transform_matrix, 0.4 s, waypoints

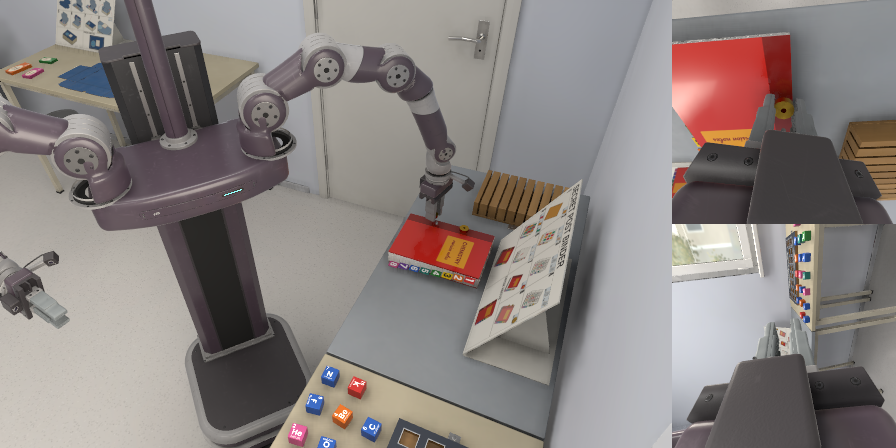R 220 -340 220, 81 56 -19, -9 -20 -98, 17. L 141 618 74, 0 0 -100, -42 91 0, 24. Base. Camera 1051 -42 1016, -70 27 -66, 40 92 -5
right matrix: 0.584 -0.090 0.807 0.220 -0.804 -0.200 0.560 -0.340 0.111 -0.976 -0.189 0.220; gripper: 0.017
left matrix: -0.905 -0.425 0.004 0.141 -0.425 0.905 0.003 0.618 -0.005 0.001 -1.000 0.074; gripper: 0.024
base: 0.000 0.000 0.000

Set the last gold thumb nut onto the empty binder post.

right matrix: 0.584 -0.091 0.807 0.220 -0.804 -0.198 0.560 -0.340 0.109 -0.976 -0.189 0.220
left matrix: -0.905 -0.425 0.004 0.152 -0.425 0.905 0.003 0.621 -0.005 0.001 -1.000 0.066; gripper: 0.015
